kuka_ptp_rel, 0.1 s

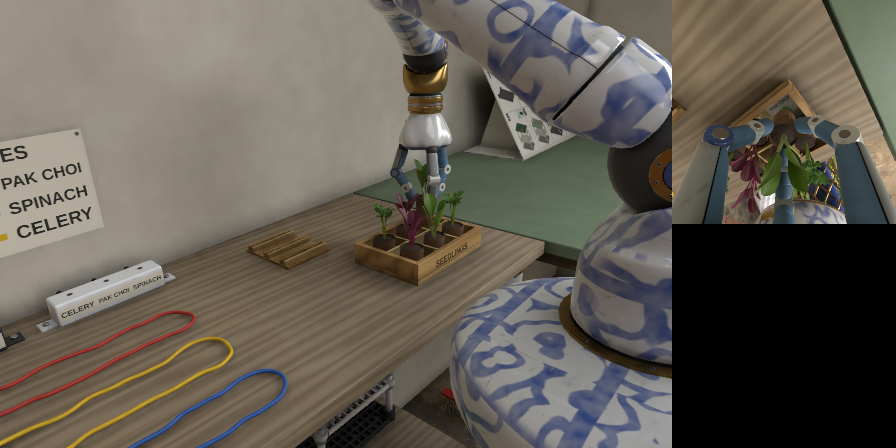R joints -14 53 -65 97 52 69 92, 476 -220 886, -4 5 -100, -93 -37 2, 29, tips 0 -22 146, 20 11 146, -20 11 146. Torso joints 503. Base. Camera -25 502 1186, 66 -65 -37, -71 -70 -5

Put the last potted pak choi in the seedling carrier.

PTP_REL {A1 0.24, A2 0.40, A3 0.66, A4 0.51, A5 0.64, A6 -1.00, A7 -0.47}
GRIP(13.8)
